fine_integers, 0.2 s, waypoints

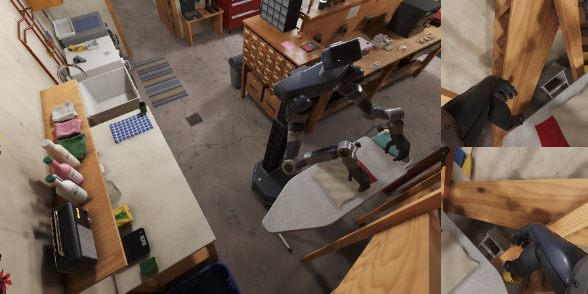R 526 -148 368, 14 3 -99, 97 21 14, 44, tips 15 18 124, 22 76 125, 4 77 125, -12 77 122, -28 78 110. L 525 152 370, 14 -3 -99, -97 19 -15, 44, tips 15 -18 124, 21 -76 125, 4 -76 125, -13 -76 121, -28 -78 109. Base. Camera 565 -990 1467, -48 28 -83, 55 84 -4
52601,-14771,36819,19092,23733,1721,4378,1475,1758,12428,2150,7615,12534,410,7656,12504,-1245,7704,12190,-2768,7828,10966,52541,15202,37005,-19294,23537,-1723,4363,1484,-1756,12408,2054,-7624,12535,410,-7614,12531,-1264,-7639,12112,-2779,-7826,10948,0,0,0

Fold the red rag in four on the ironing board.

52658,-14786,34863,19087,23738,1709,4366,1489,1824,12452,2149,7548,12558,414,7662,12500,-1242,7722,12193,-2766,7845,10965,52595,15198,35022,-19294,23547,-1718,4351,1494,-1732,12409,2051,-7630,12532,413,-7620,12527,-1261,-7645,12108,-2774,-7844,10947,1,-3,0
